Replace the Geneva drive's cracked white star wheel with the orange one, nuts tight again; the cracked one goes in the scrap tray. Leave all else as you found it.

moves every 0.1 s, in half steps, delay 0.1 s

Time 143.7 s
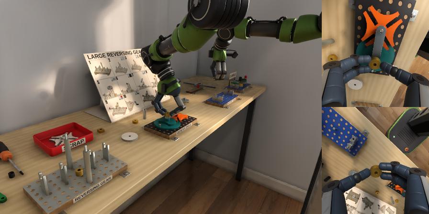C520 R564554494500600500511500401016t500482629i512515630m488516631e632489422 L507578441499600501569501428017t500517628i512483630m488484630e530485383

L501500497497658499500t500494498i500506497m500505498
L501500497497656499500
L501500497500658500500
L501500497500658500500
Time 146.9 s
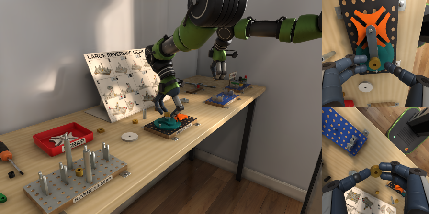C520 R564554495500600500511500401016t500482629i512515630m488516631e632489422 L507578441499600500580501440034t500526630i512475631m488475631e529486381

L502498499502342499500
L502498499502344499500
L502498496502344499500
L501498497502344499500
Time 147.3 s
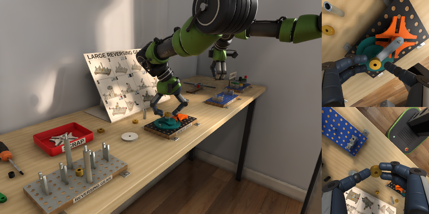C520 R564554494500600500511500401016t500482629i512515630m488516631e632489422 L507578442500600500597501526034t500526630i512475631m488475631e534490368

L501500497500342500500
L502500499500344500500t500495500i500505500m500504500
L502498499501360502500t500487500i500512500m500512500
L502498499502376503500i500512500m500512500
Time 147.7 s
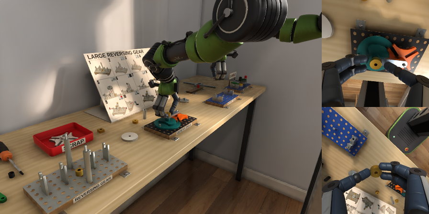C520 R564554494500600500511500401016t500482629i512515630m488516631e632489422 L507578441501600498541501591030t500524630i512478631m488477631e542492356

L500498500502394503500t500498498i500501499m500502499
L500498500504428502500t500498496i500499498m500499498
L499498498504462502500t500494494i500501497m500500497
Lm500502498
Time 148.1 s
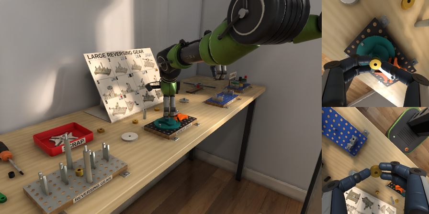C520 R564554495500600500511500401016t500482629i512515630m488516631e632489422 L507577442501600500486500599019t500519629i512483630m488483630e545492351

L501500497t500493497i500505498m500505498
Lt500495499
Li500505498
L502502496498518501500i500506498m500506498
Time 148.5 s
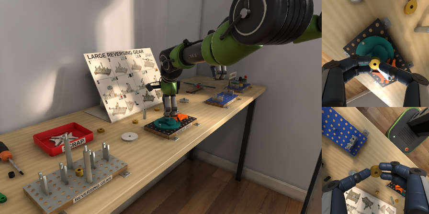C520 R564554494500600500511500401016t500482629i512515630m488516631e632489422 L507577442500600501483499598015t500515627i512484630m488484629e545492351

L501502495497550499500
L502504496498580501500
L501504497500608500500t500497500i500505498m500504498
L501504497502630499500t500498500i500503499m500502499
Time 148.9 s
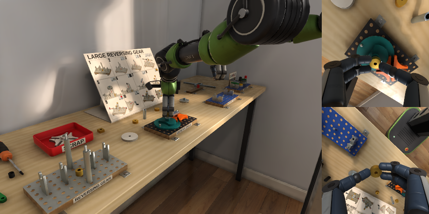C520 R564554494500600500511500401016t500482629i512515630m488516631e632489422 L507577441500600499518501598014t500515626i512484630m488485630e544492353

L501504497501648497500
L501504497501656497500t500497499i500504498m500503498
L502504496501660497500t500496499i500505498m500504498
L502504496502660499500
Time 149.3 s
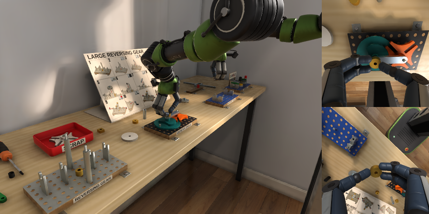C520 R564554494500600500511500401016t500482629i512515630m488516631e632489422 L507577441499600500585501552013t500515626i512484630m488485630e536490364

L502504496499660498500
L502504496499660498500
L502504496499660498500
L502504496499660498500
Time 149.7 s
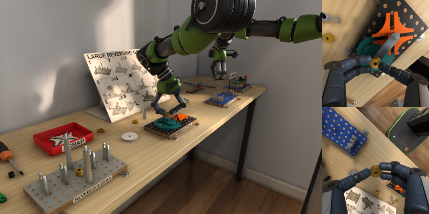C520 R564554494500600500511500401016t500482629i512515630m488516631e632489422 L507577441499600501594501466013t500515626i512484630m488485630e530487378

L502504496497660499500
L502504496497660499500
L502504496497660499500
L502504496497660499500
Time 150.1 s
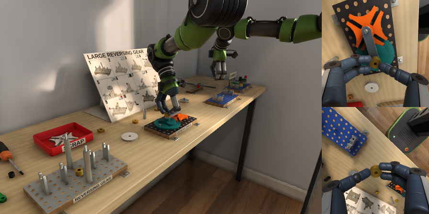C520 R564554494500600500511500401016t500482629i512515630m488516631e632489422 L507577441500600501542501409013t500515626i512484630m488485630e530484384

L502504496498660501500
L502504496498660501500
L501504495500660500500
L501504495498660501500
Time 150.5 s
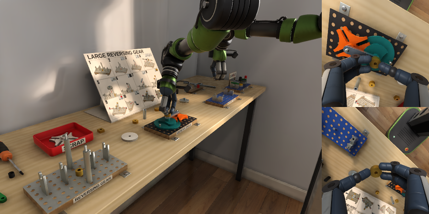C520 R564554494500600500511500401016t500482629i512515630m488516631e632489422 L507577441500600501456501410013t500515626i512484630m488485630e536486382

L501504495498660501500
L501506495498660501500
L501506495500660500500
L501506495501660502500
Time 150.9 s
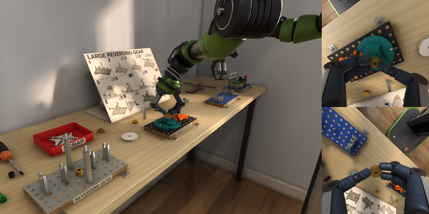C520 R564554494500600500511500401016t500482629i512515630m488516631e632489422 L507577442501600500402501479013t500514626i512484631m488485630e541490369

L501504495501650502500
L501504495501634502500
L501506495501620502500
L500506496501574502500t500498500i500503499m500502499
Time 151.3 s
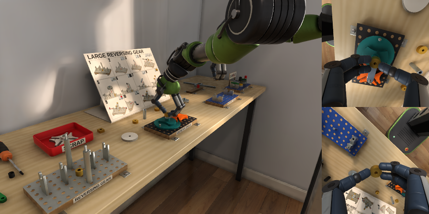C520 R564554494500600500511500401016t500482629i512515630m488516631e632489422 L507577442501600499423501564013t500514626i512484631m488485630e544492353

Rt500505497m500496498 L500506496501508502500t500500499i500500499m500499500
L500504496501446502500t500502500i500498500m500498500
L500504496498404501500t500503500i500497500m500497500
L500504496498374501500t500504501i500495500m500496500
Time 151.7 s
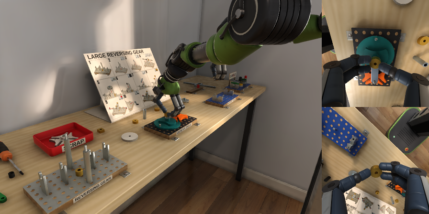C520 R564554494500600500511500401016t500483628i512516630m488517631e632489422 L507577442501600500417501555016t500516625i512483630m488483630e544492354

L499504494498354501500t500508502i500493500m500493500
L499502494498344501500t500511504i500494500
L498498497498342501500t500511504
L499496498498342501500t500505503m500497501
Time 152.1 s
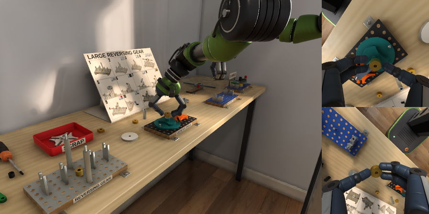C520 R564554494500600500511500401016t500483628i512516630m488517631e632489422 L507578441501600501403502474033t500526628i512476630m488477630e542491366

L501496497496342500500t500500501
L501496497496342500500
L501496497496342500500
L502498496497344499500
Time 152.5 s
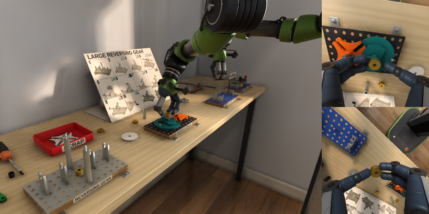C520 R564554495500600500511500401016t500483628i512516630m488517631e632489422 L507578441500600502460501408034t500527629i512475630m488475631e536487381

L502498496496344498500
L502498496498344497500
L501496497499342498500
L501496497499342498500
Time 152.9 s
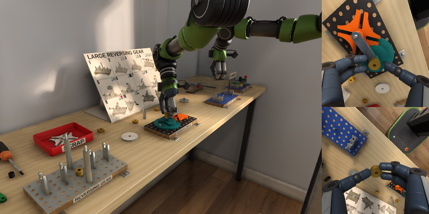C520 R564554495500600500511500401016t500483628i512516630m488517631e632489422 L507578441500600501546501411034t500526629i512475630m488475631e530484385

L501498497499342498500
L502498499499344498500
L503500498499344498500
L502498499500344500500
